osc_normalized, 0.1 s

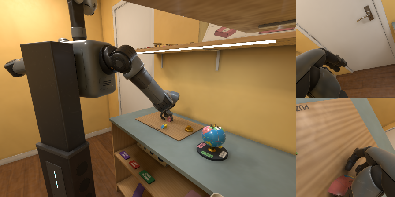R 612 -272 21, 17 -26 -95, 27 94 -21, 29, tips 17 16 124, 27 81 109, 6 44 74, -14 68 121. L 417 444 437, 0 -1 -100, -100 -1 0, 96, tips 17 13 122, 29 -106 123, 6 -107 125, -18 -107 121. Base. Camera -484 -598 495, 88 41 -25, 42 -91 -1

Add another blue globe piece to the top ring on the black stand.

[-0.023, 0.025, 0.000, -0.003, -0.001, 0.098, 0.39, 0.000, 0.000, 0.000, 0.000, 0.000, 0.000, 0.000, 0.000, 0.000, 0.000, 0.000, 0.000, 0.000, 0.000, 0.000, 0.000, 0.000, 0.000, -1.00, 0.000, 0.000, 0.000, 0.000, 0.000, 0.000, 0.000, 0.000, 0.000, 0.000, 0.000, 0.000, 0.000, 0.000, 0.000]
